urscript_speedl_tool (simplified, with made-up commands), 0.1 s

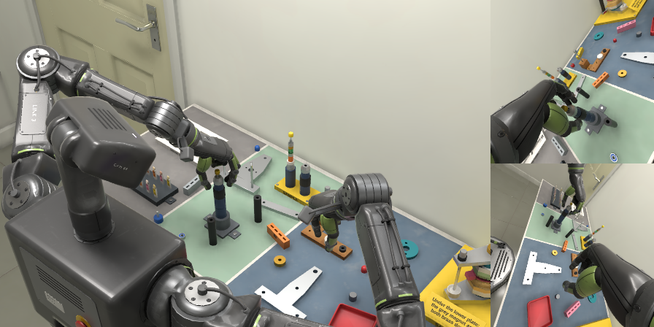R 122 920 907, 0 100 0, -39 0 92, 15, tips 15 25 125, 15 68 126, 6 43 74, -10 40 66, -21 39 60. L -97 978 1156, -1 100 0, -94 0 -34, 34, tips 14 -22 124, 24 -71 125, 6 -71 125, -10 -40 66, -21 -40 59. Base. Camera 1926, -2 62 78, 100 3 0

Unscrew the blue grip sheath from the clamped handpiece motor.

right: speedl(in_tool([0.000, 0.000, 0.000, 0.00, 0.00, 0.00]), a=5)
right: rq_move(213)
right: set_thumb([0.000, 0.000, 0.000])
right: set_index([0.000, 0.000, 0.000])
right: set_middle([0.000, 0.000, 0.000])
right: set_ring([0.000, 0.000, 0.000])
right: set_little([0.000, 0.000, 0.000])
left: speedl(in_tool([-0.004, -0.002, 0.006, 0.05, -0.05, 1.37]), a=5)
left: rq_move(164)
left: set_thumb([0.000, 0.000, 0.000])
left: set_index([0.000, 0.000, 0.000])
left: set_middle([0.000, 0.000, 0.000])
left: set_ring([0.000, 0.000, 0.000])
left: set_little([-0.004, 0.011, 0.008])
set_base([0.000, 0.000, 0.00])
